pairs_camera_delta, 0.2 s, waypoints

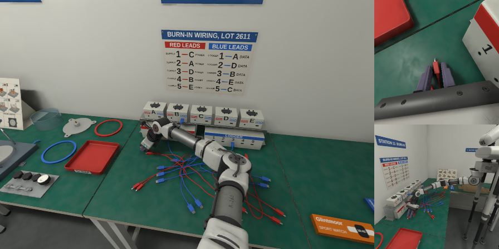R -226 120 878, -52 51 68, 38 -58 72, 23. Base. Head 7 39. Camera 658, 0 -78 -62

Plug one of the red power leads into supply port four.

position x=+0 y=+2 z=+2 rotation rx=-0.5 ry=+0.3 rz=-0.4 grip=-23 | base forward=+0 left=+0 turn_left=+0.0
